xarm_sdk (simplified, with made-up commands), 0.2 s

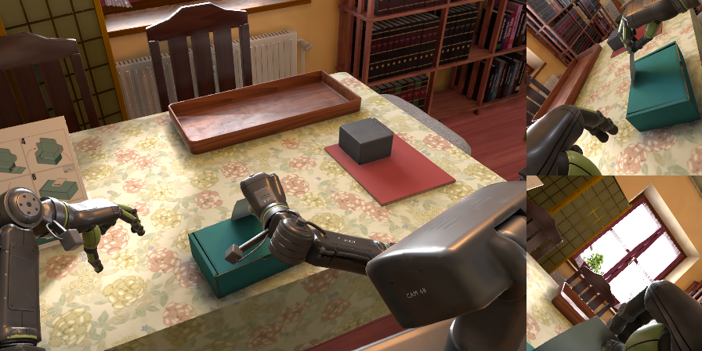R 586 61 915, 72 -16 -67, 69 14 71, 0, tips 15 44 123, 21 53 126, 3 52 124, -12 44 119, -28 50 109. L 533 351 929, 9 -15 -98, -54 82 -17, 85, tips 15 3 124, 24 -97 126, 6 -96 126, -10 -40 66, -22 -39 59. Base. Camera -175 294 1544, 77 -26 -58, -35 -93 -5
right.set_servo_cartesian([585.9, 61.5, 914.9, 133.4, 12.0, 89.0])
right.set_gripper_position(0)
right.move_thumb(15.4, 43.6, 123.2)
right.move_index(21.5, 52.9, 125.5)
right.move_middle(3.0, 52.4, 124.0)
right.move_ring(-11.9, 44.0, 119.2)
right.move_little(-27.6, 49.9, 108.7)
left.set_servo_cartesian([533.3, 350.7, 928.6, -170.0, -0.4, -146.7])
left.set_gripper_position(749)
left.move_thumb(14.8, 2.9, 124.5)
left.move_index(23.7, -97.1, 125.8)
left.move_middle(6.2, -96.3, 125.9)
left.move_ring(-9.6, -40.3, 65.9)
left.move_little(-21.5, -39.5, 59.3)
base.move(0.0, 0.0, 0.0)

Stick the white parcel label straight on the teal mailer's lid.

right.set_servo_cartesian([561.8, 57.1, 892.2, 136.2, 12.4, 89.6])
right.move_thumb(19.9, 70.0, 110.0)
right.move_index(18.9, 30.4, 113.7)
right.move_middle(4.9, 41.1, 116.9)
right.move_little(-27.6, 49.8, 108.8)
left.set_servo_cartesian([533.3, 350.6, 928.7, -170.0, -0.4, -146.7])
left.move_thumb(14.8, 3.0, 124.4)
left.move_index(23.7, -96.5, 125.8)
left.move_middle(6.2, -96.5, 125.9)
left.move_little(-21.3, -39.5, 59.1)
